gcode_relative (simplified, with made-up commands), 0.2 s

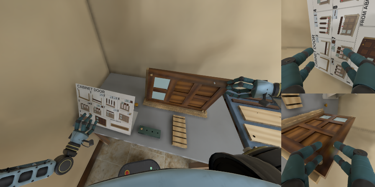R 392 -533 1101, 63 62 -47, 20 46 87, 25, tips 19 -21 131, 19 21 131, -19 21 131, -19 -22 131. L 411 246 937, 92 -38 0, 0 0 -100, 66, tips 18 41 131, 19 -41 131, -19 -41 131, -19 41 131. Base. Camera 127 -13 1464, 63 -10 -77, -16 -99 0

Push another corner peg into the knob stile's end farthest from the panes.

T1 G91 G1 X-8.5 Y3.5 Z2.3
T2 G91 G1 X0.3 Y0.0 Z-0.1 A0.0 B0.0 C0.0 S65.8
